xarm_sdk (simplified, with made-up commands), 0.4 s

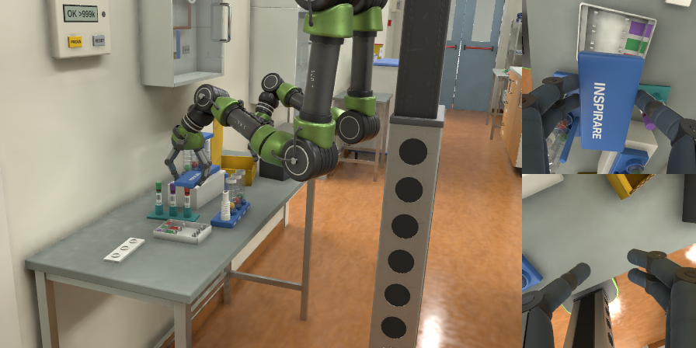R 396 -306 141, 3 -13 -99, -31 -94 11, 39, tips 0 -28 145, 12 27 146, -12 27 146. L 476 84 156, -1 -1 -100, 99 13 -1, 52, tips 0 33 144, 12 -36 147, -12 -36 147. Base. Camera -166 1354 593, 31 -91 -28, -94 -33 3
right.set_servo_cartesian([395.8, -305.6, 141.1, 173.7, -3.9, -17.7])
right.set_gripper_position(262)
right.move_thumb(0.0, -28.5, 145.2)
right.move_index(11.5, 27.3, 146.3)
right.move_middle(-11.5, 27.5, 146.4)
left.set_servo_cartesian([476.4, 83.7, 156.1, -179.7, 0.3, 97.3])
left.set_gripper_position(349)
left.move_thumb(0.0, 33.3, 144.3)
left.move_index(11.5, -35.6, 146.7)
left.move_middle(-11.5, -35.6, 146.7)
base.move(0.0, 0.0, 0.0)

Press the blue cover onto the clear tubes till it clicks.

right.set_servo_cartesian([395.9, -305.7, 141.0, 173.7, -3.9, -17.7])
right.set_gripper_position(260)
right.move_thumb(0.0, -27.9, 145.3)
right.move_index(11.5, 27.4, 146.2)
right.move_middle(-11.5, 27.4, 146.4)
left.set_servo_cartesian([424.2, -18.6, 189.6, -178.6, 0.2, 94.8])
left.set_gripper_position(250)
left.move_thumb(0.0, -5.7, 127.0)
left.move_index(11.5, 0.4, 134.7)
left.move_middle(-11.5, 0.5, 134.8)
base.move(-0.1, -0.1, 0.0)
